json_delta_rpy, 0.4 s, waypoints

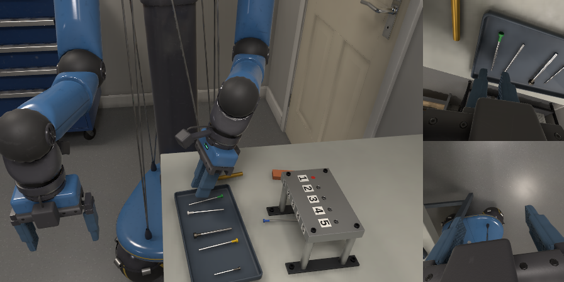R 571 -283 77, 0 0 -100, 0 -100 0, 94. L 480 -18 54, 5 -34 -94, 99 13 0, 20. Camera 1004 -116 595, -77 18 -61, 21 98 1

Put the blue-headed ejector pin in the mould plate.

{"right": {"position": {"x": 0.1, "y": 0.0, "z": 0.0}}, "left": {"position": {"x": 6.4, "y": 7.2, "z": -0.9}, "rotation": {"roll": 1.2, "pitch": 0.1, "yaw": -21.8}}}
